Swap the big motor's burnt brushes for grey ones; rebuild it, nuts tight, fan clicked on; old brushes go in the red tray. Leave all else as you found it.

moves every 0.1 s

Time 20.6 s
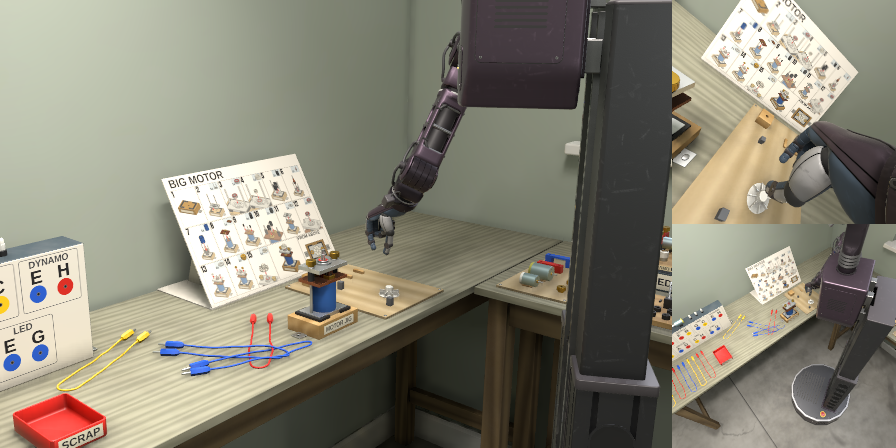C515 R521616639500600500436500577016t513520604i512559605m505537561r492535554l482533548e567515635

R469465464m500500502l500500501
R466470462r500499501l500500501
R465476460l500500501
R464480459l500500501e476510496
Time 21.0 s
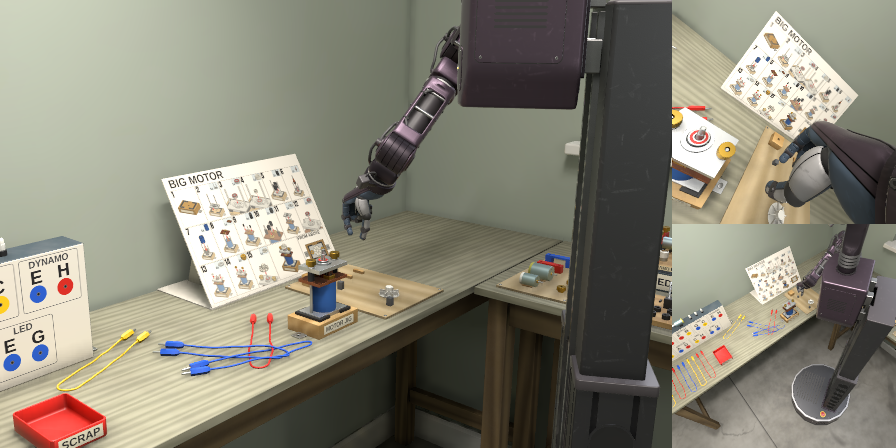C515 R507604623500600500436500577016t513520604i512559605m506537562r492534555l482533549e564514635

R462485457
R462489457
R464496458e463520486
R468502462
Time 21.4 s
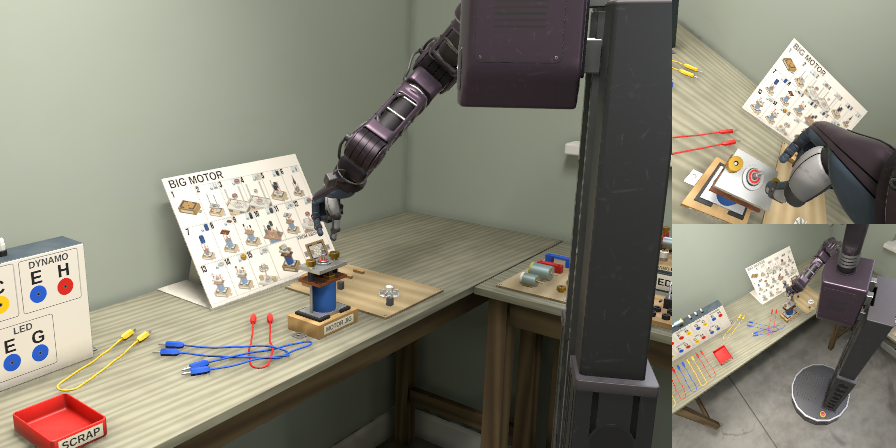C515 R492601606500600500436500577016t513520604i512559605m506537562r492534555l482533550e550521631

R476508472
R486512483
R494509492
hold
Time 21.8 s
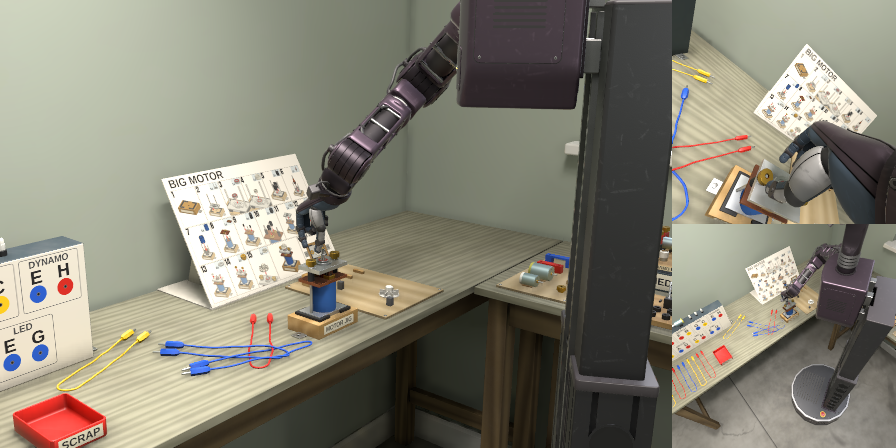C515 R487604600500600500436500577016t513520604i512559605m506537562r492534555l482533550e542527626

hold
hold
R500506499
R500512499
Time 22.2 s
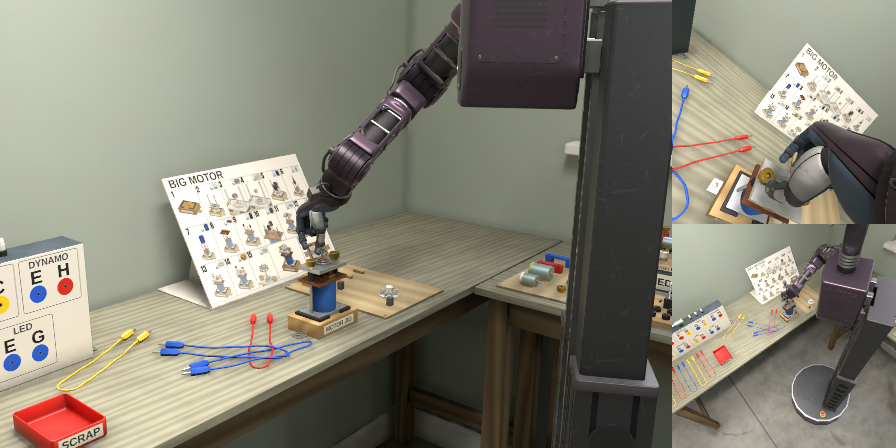C515 R487606600500600500436500577016t513520604i512559605m506537562r492534555l482533550e542528626

R500515499
R501513500t500505500i500495500
R500510499
R500507499i501495500
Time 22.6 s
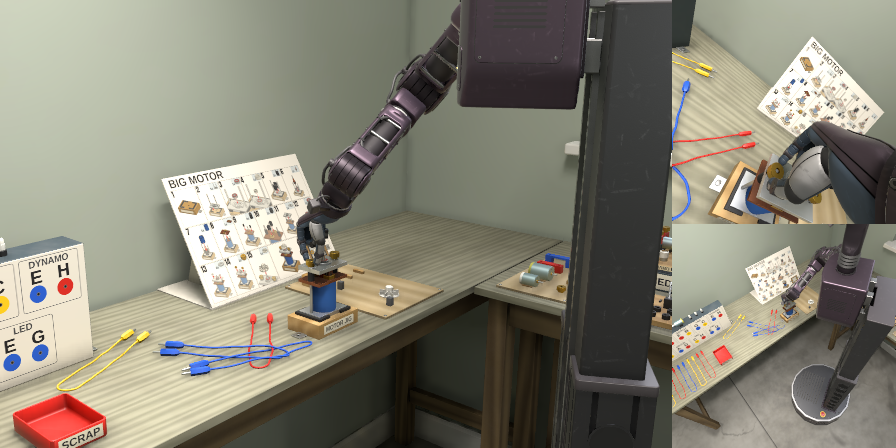C515 R487611600500600500436500577010t513524604i512555605m506537562r492534555l482533550e541531624

R500503499t500504500i501495500
Rt500501500i500499500
Rt500503499i500495499
Rt500508498i501491497m500500498r500500498l501500499
Rt501511497i502488496m500500497l501500498
Rr500500497
Rt501512496i502488496m500500497l501500498
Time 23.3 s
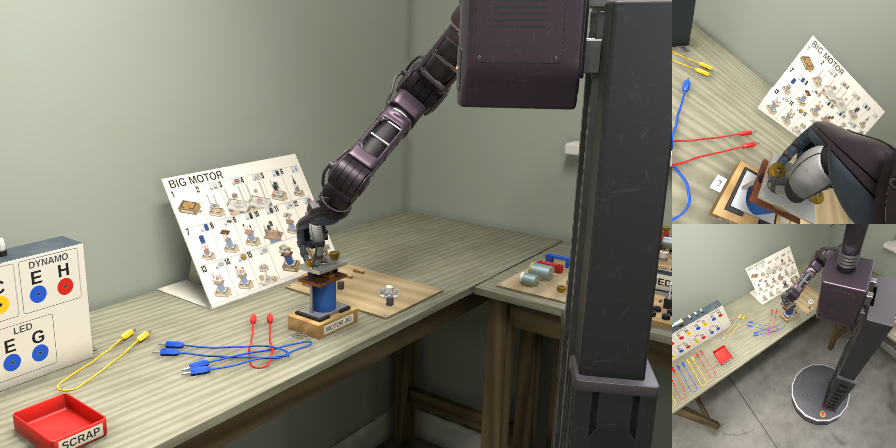C515 R487612600500600500436500577008t513525604i513553605m506537559r492534553l482533548e541531624

R501500499500497500500t501515495i502485495r500500498l501500498
R500500499500492500500t501516495i502484495m500500497r500500498
R500500499500482500500r500500498l500500498e504490508
R500500499500469500500i503484494m500500498r500500498l500500498
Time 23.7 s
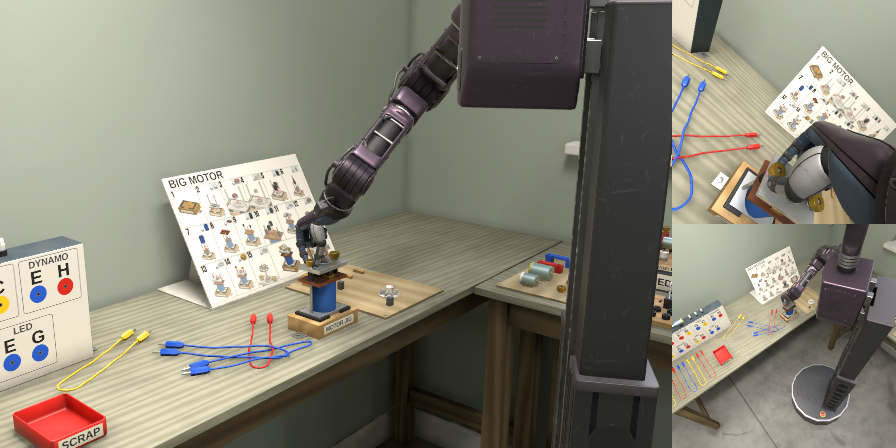C515 R487612600500600500427500569007t513525604i513553605m506537556r492533551l483533546e542529625

R500500499500456500500m500500498r500500498
R499500499500446500500
R499500499500440500500m500500498r500501498l500501499e504474513
R500500498500438500500
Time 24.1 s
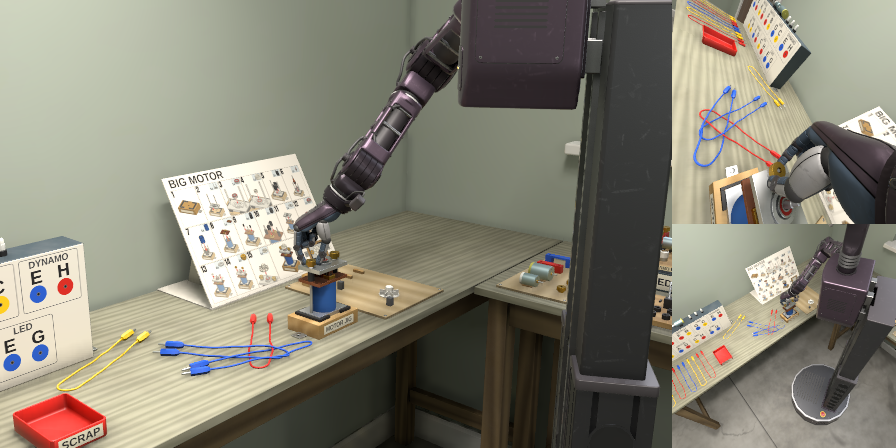C515 R487612601500600501400500492007t514525604i513552605m506537554r492534548l482534544e546521631

R500500498500437500500
R499500498500438500500
R499499498500437499500
R499499498500437499500m500501499r499501499l500501499e462497484
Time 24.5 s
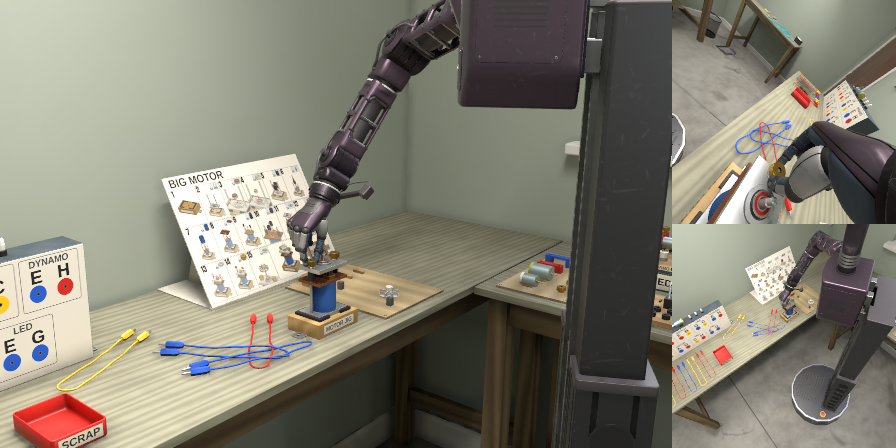C515 R486612600499600501444500417007t513525604i513552605m506537553r492534548l482534543e534512630

R499500498500437499500
R500500498500438499500e468515475
R500500498501437499500
R501500498501437499500
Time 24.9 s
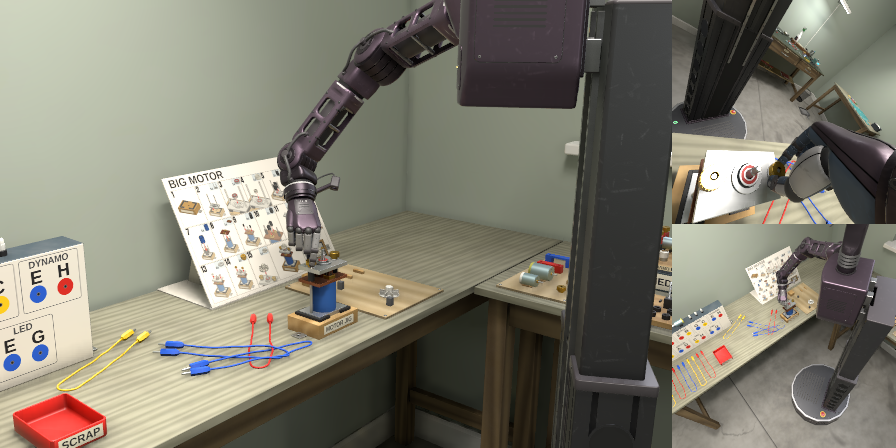C515 R486612600499600500529500404007t514526604i513553605m506538552r491535547l482535543e521516620

R501500498501437499500
R500500497500437499500
R501500498500438500500
R501500498500437500500
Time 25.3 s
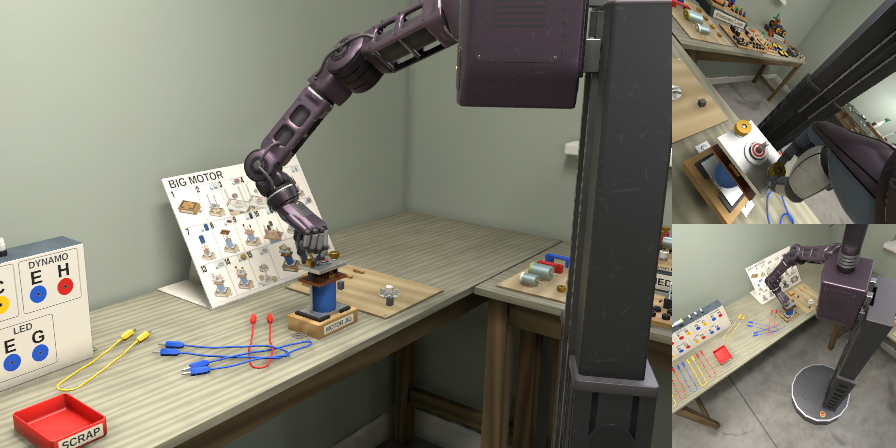C515 R487611600500600500593500462007t513526604i513553605m506538552r491535547l482535543e508519607

R501500498501437500500
R501500498501437500500
R501500499500437500500e489488492
R501500499500438500500e496491499
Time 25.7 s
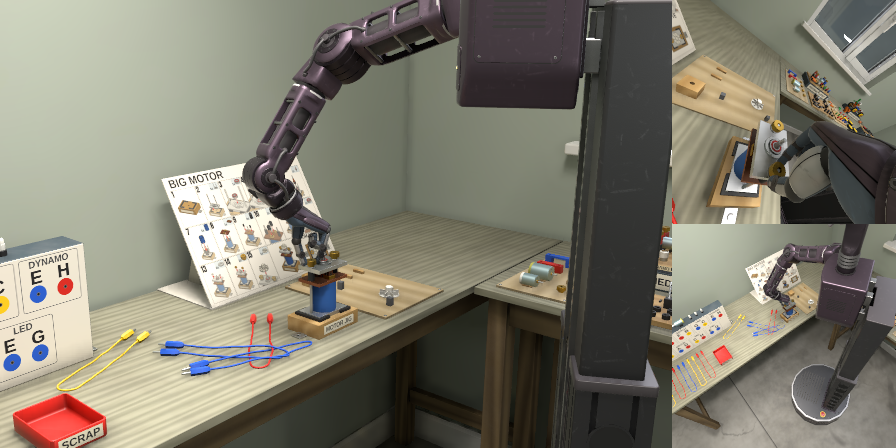C515 R487612600500600500587500550007t513526604i513553605m506538552r491535547l482535543e502514601

R501500499501438500500e499492503
R501500499501439500500e502495506
R501500499500451500500e505497509
R500500498500475501500
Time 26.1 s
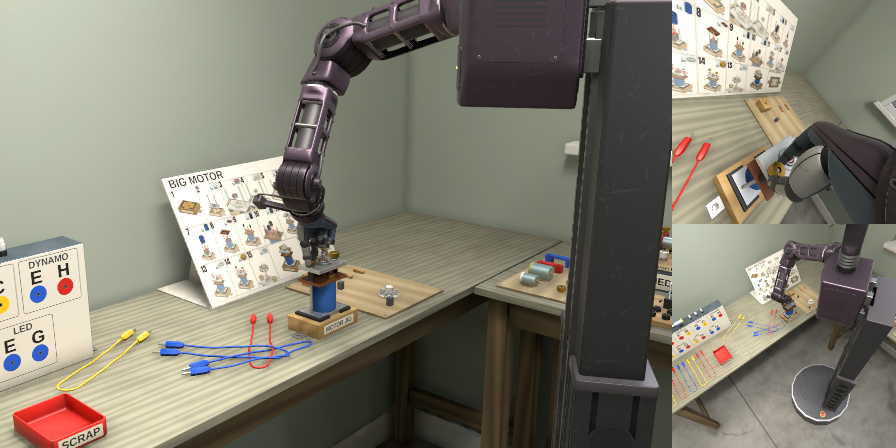C515 R487611600501600500533499594007t514526604i513553605m506538552r491535547l482535543e502512604

R500499499t500508498i501492498
Rt499500500i500499500
R500498499500514500500t500498500i500502500
R500496499500537500500t500496500i500504500
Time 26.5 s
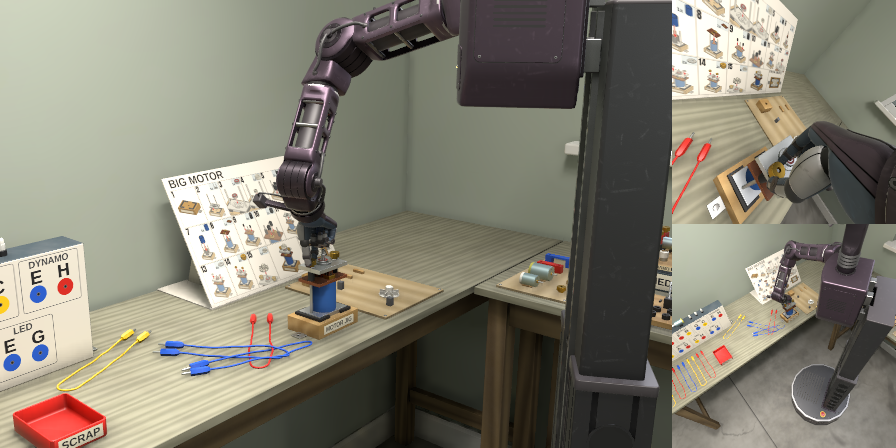C515 R487611600500600500539500592011t513524604i513555606m506538552r491535547l482535543e503512604

R500495500500555500500
R501496500500561500500
R501498499500562500500t500498500i500501500m500499504r500500501l500499501
R501499499500561500500m500498506r500499505l500498505e506510503
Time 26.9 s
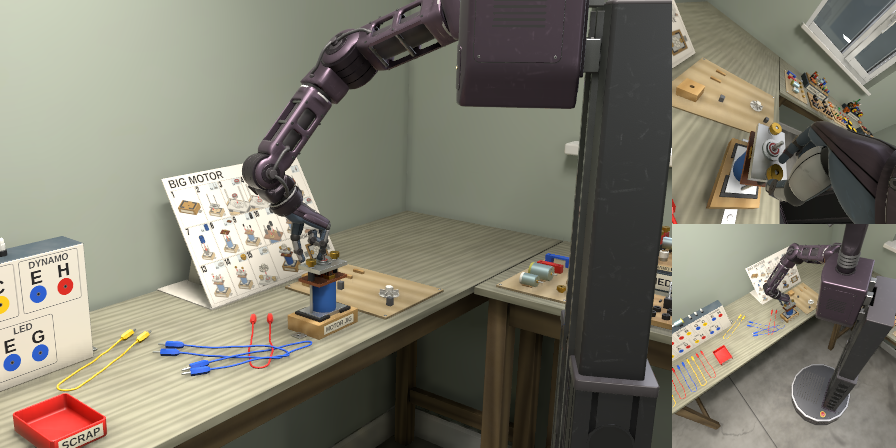C515 R487610600500600501595500530014t513521604i513558606m506537555r491535548l482534543e506517605

R501500499500561500500t499499500m500499507r500499504l500499503
R500499499500563501500m499500505l500500502
R501500499499561501500m499500504r500501503l501499502
R501500499499561501500m500500502l501499503
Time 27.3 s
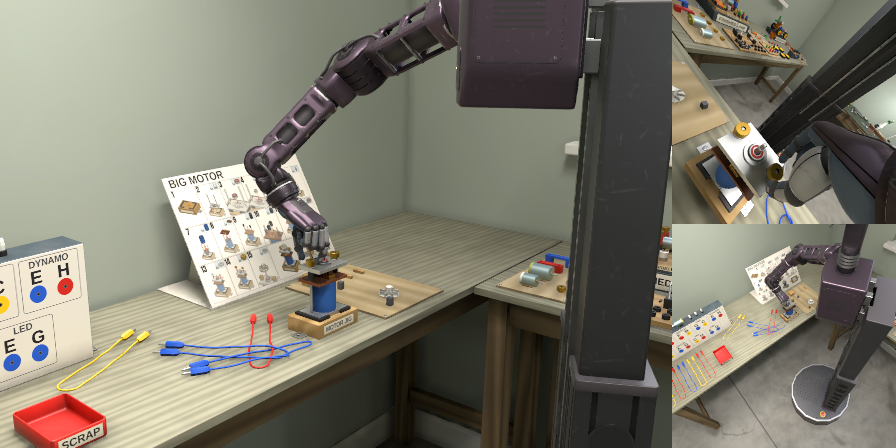C515 R487610600500600501589500454015t513520604i513558606m505536561r491534552l482533547e511520610

R502500499500562500500i499501500r500501503
R501499498500562500500m500500501r500500502
R501499498500562501500l500500501
R501499498500562501500r500499501
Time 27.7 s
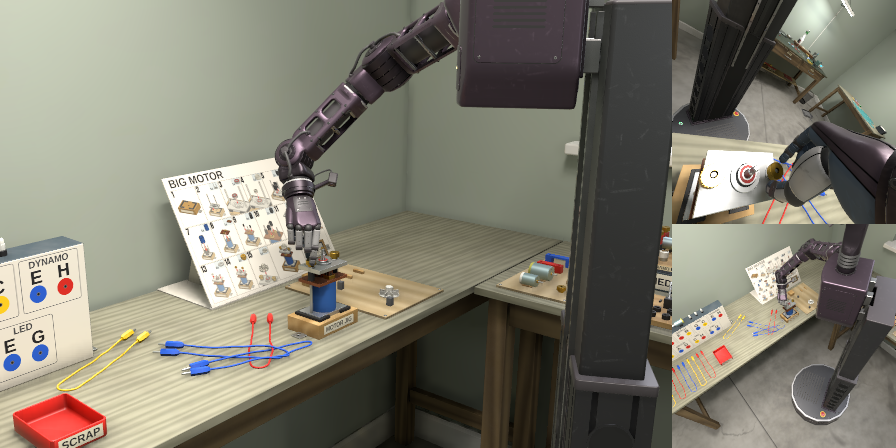C515 R486610601501600501510501401015t512520604i512559606m505536562r491535555l482532550e525519622

R502499498499562501500
R501499498499562501500
R501499498500562501500
R500499496500562501500
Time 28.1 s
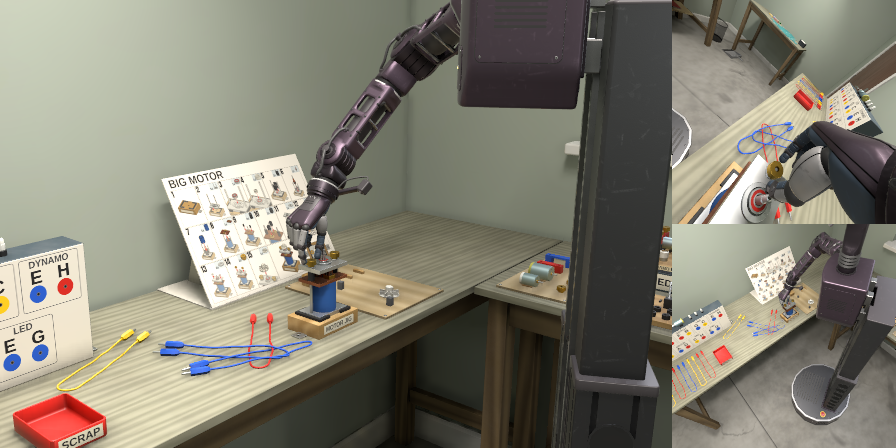C515 R487610601501600500429501430015t512520604i512559606m505536562r491534555l482532550e539515631

R500498496500562502500e499486504
R500499497500562501500e501500500
R503501499500562499500
R503503499500562500500
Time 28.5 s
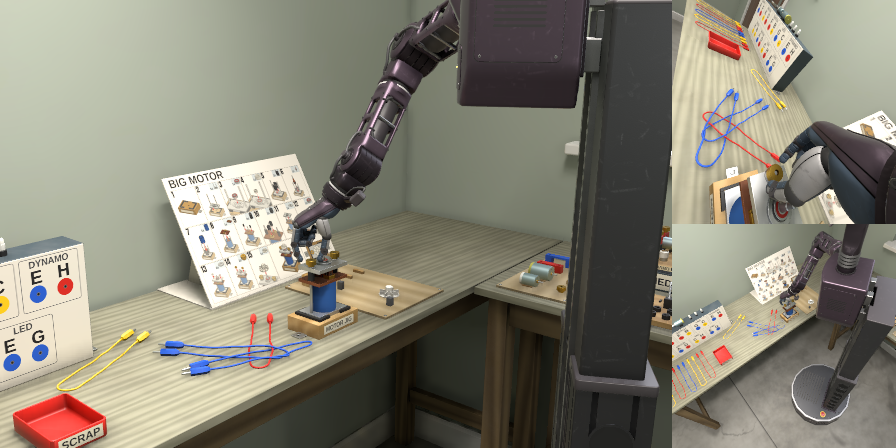C515 R487610600500600499401500511015t512520604i512559606m505536562r491534555l482532550e539514631

R502503499501562500500t500505500i500494500e487524486
R500504498501561500500
R499502497501548500500t500505500i500493500
R500501497501526500500t500502500i500495500
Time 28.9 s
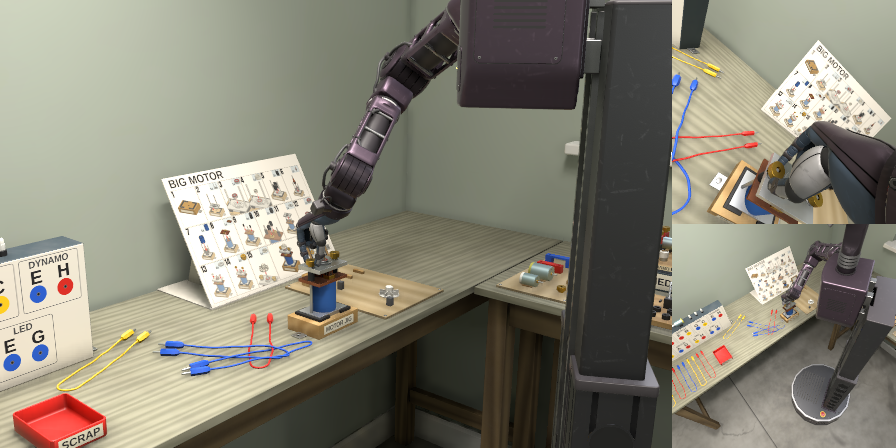C515 R487612601501600500435500576009t512524605i513554606m505536562r491534555l482532550e533523625

Rt501504499i501494498
Rt502510497i502488496m500500498r500500498l501501498
Rt503516494i503483493m500500497
Ri503484494r500500497l501500498
Rt502516495i503483494m500500497l500500498
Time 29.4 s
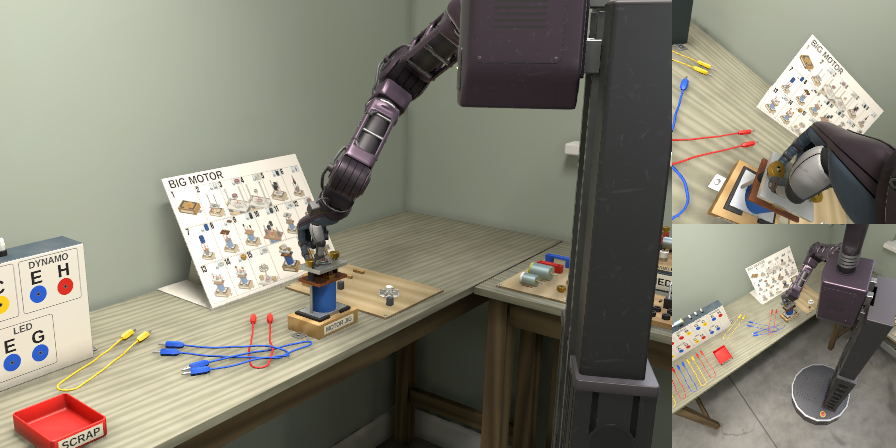C515 R487612601500600501437500578006t512526604i513552605m505536560r492534553l482533548e533525624

R499499498500486500500t502514496i502485495r500500498e502492505
R498499498499463500500m500500497r500500498l500500498
R498499498499445500500t503513496i503486495r500500498e516477518
R499499498500438501500i502487496m500500497r500500498l500501498
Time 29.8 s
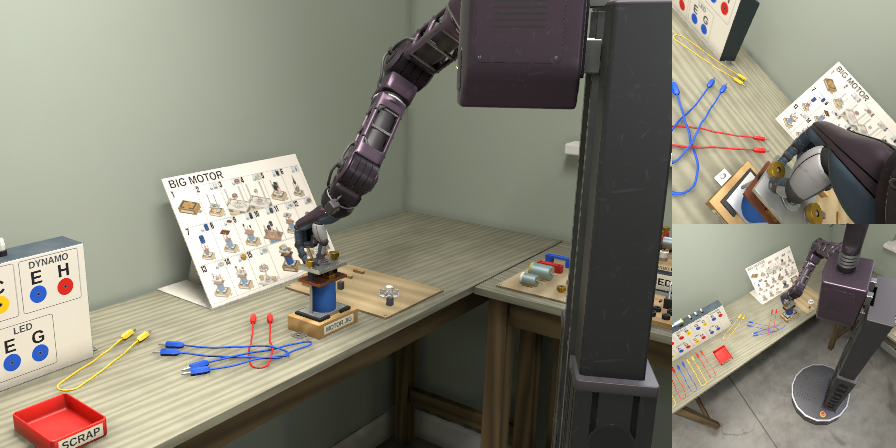C515 R487612601500600500410500544007t512525604i513552605m505537557r492534551l482533546e536519628

R499499498500437501500t503513497r500500498e510480512
R498499497500437500500m500500498r500501498l500501498
R498499496500438499500t502512497i502488496m500501498r500501498
R499500497500439499500
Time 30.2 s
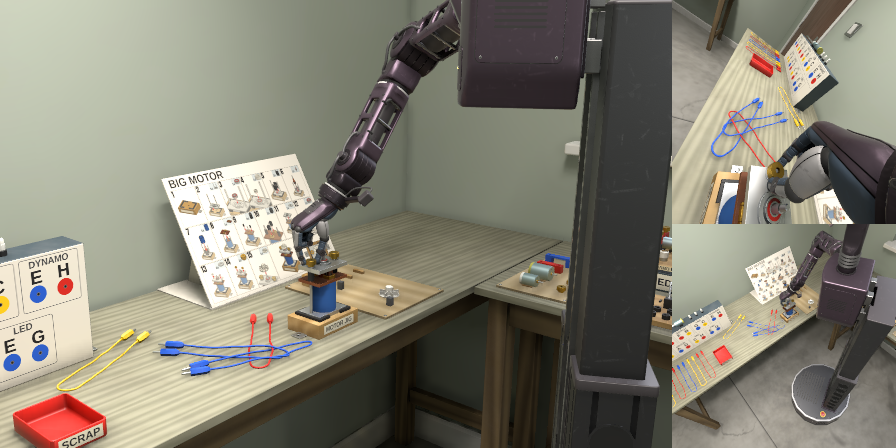C515 R486612601499600501410500456008t513524605i513551605m505537554r492535548l482534543e538513631

R500500497500439499500
R501500497499438499500
R501500497499438499500t500514496i502490497r500501499l500501500
R501500497500438499500
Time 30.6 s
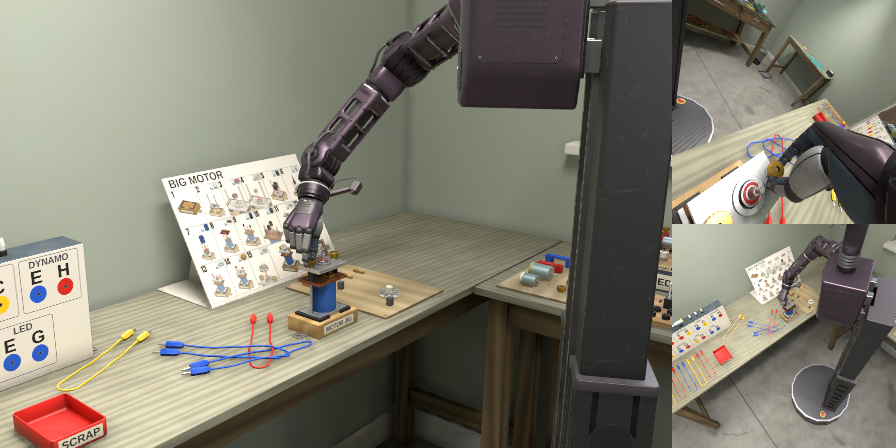C515 R486612600499600500476500403008t514525605i513551605m505538553r492535547l482535543e532518627

R501499497500438499500
R502499496500438499500t500512497i502488496r500501500
R502500497500438500500
R502500497500437500500
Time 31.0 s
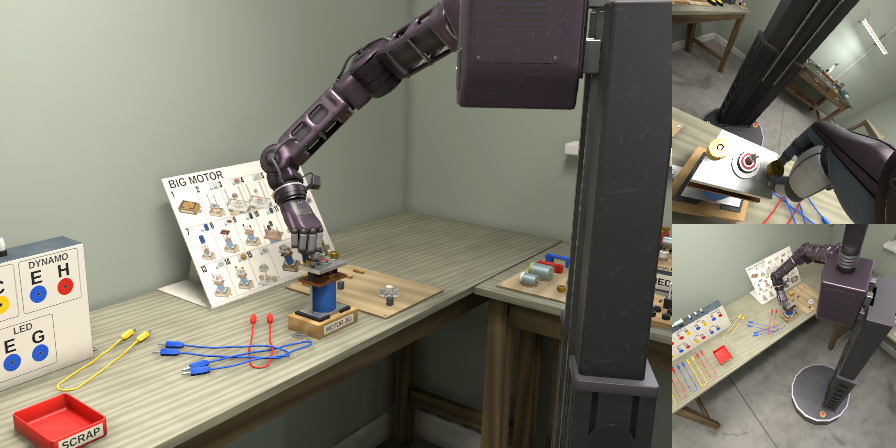C515 R486612600499600499561500420007t514526605i513552606m505538553r492536547l481535543e517522615

R502500498501438499500
R502499498501437500500
R502500499501439500500e481489484
R502500499501438500500
